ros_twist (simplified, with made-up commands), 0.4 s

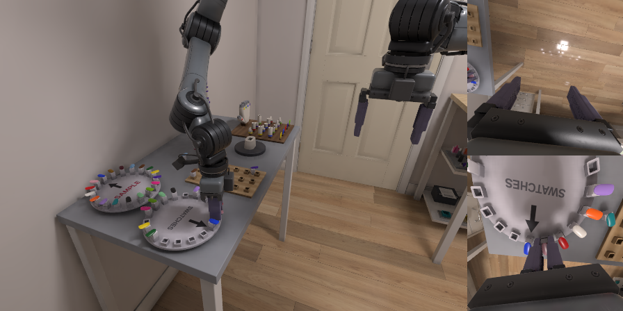R 327 -238 43, 0 0 -100, -95 -30 0, 13. L 202 100 265, 0 0 -100, 0 100 0, 94. Base. Camera 772 13 477, -81 -36 -47, -40 92 -2

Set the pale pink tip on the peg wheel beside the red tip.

right_twist: {linear: {x: -0.001, y: 0.000, z: -0.003}, angular: {x: 0.01, y: 0.00, z: -0.02}}
right_gripper: {position: 0.023}
left_twist: {linear: {x: 0.000, y: 0.000, z: 0.000}, angular: {x: 0.00, y: 0.00, z: 0.00}}
left_gripper: {position: 0.094}
cmd_vel: {linear: {x: 0.000, y: 0.000}, angular: {z: 0.000}}
